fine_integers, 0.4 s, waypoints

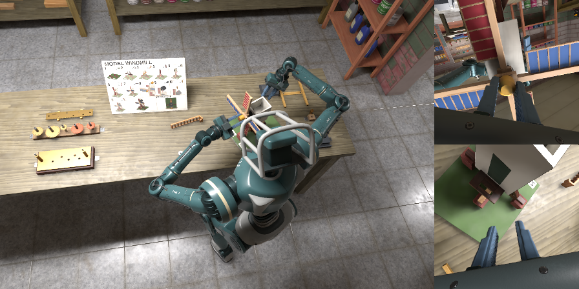R 402 -341 207, 0 44 -90, 59 72 35, 28. L 344 -121 246, 0 -100 1, 90 0 43, 24. Base. Camera -197 485 1472, 35 -31 -88, -56 -83 7
40195,-34056,20728,-9171,-27853,-6416,2773,34378,-12081,24609,13831,8724,-8822,2427,0,0,0

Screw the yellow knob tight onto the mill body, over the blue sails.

40169,-34035,20736,-9170,-27854,-6415,2773,34396,-12033,24625,15595,1822,-1839,1947,0,2,0
